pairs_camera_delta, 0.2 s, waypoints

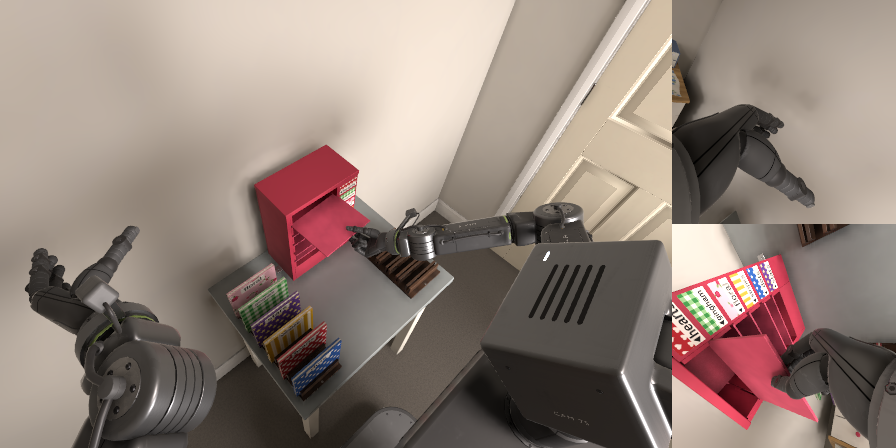R 36 17 988, -92 -38 4, -17 51 84, 0, tips 13 33 104, 20 45 105, 4 44 104, -8 33 51, -17 32 46. L -272 25 401, -20 -71 68, 96 -28 -1, 81, tips 13 10 103, 18 -89 104, 3 -89 105, -11 -90 102, -24 -88 86. Base. Camera 1076, 4 -60 -80

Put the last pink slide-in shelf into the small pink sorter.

R: position x=-13 y=-4 z=+2 rotation rx=-0.1 ry=+1.5 rz=+2.0 thumb thumb_x=+2 thumb_y=+20 thumb_z=-9 index index_x=-2 index_y=-9 index_z=-4 middle middle_x=+1 middle_y=-8 middle_z=-4 ring ring_x=+0 ring_y=+0 ring_z=+0 little little_x=+1 little_y=+0 little_z=+0 | L: position x=+0 y=+0 z=+0 | base forward=+0 left=+0 turn_left=+0.0
